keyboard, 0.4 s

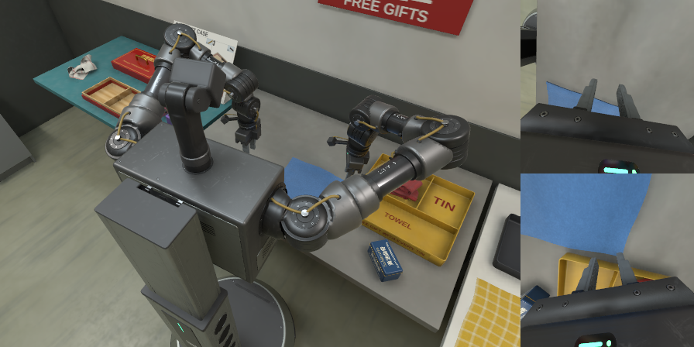R 279 882 785, -5 100 5, 15 -4 99, 34. L -72 867 907, 0 100 0, 46 0 89, 36. Base. Camera 979, -3 74 67, 100 4 0

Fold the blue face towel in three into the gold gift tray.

R> a86 f4 w3 k3 e14 l2 z3 L> d37 f17 s14 q1
